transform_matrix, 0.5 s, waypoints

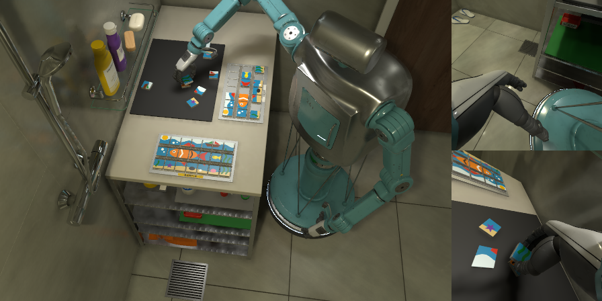R 382 -551 864, 0 0 -100, 100 -6 0, 35, tips 15 21 125, 21 71 126, 4 72 126. L 213 190 472, -42 -51 -75, -87 -3 50, 96, tips 15 12 123, 21 -106 124, 4 -106 125. Base. Camera 954 572 2219, -31 -44 -84, -82 57 0
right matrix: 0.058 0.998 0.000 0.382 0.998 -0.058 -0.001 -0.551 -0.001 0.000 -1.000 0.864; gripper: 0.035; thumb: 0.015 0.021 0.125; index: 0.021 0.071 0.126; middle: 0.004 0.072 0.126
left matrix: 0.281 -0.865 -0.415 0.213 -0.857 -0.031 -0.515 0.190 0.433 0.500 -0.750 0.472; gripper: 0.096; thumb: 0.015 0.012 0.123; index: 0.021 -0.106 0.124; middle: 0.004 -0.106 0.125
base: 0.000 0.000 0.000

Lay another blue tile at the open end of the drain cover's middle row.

right matrix: -0.526 0.850 0.000 0.311 0.850 0.526 0.003 -0.534 0.002 0.002 -1.000 0.864; gripper: 0.020; thumb: 0.016 0.032 0.123; index: 0.020 0.063 0.124; middle: 0.004 0.068 0.125
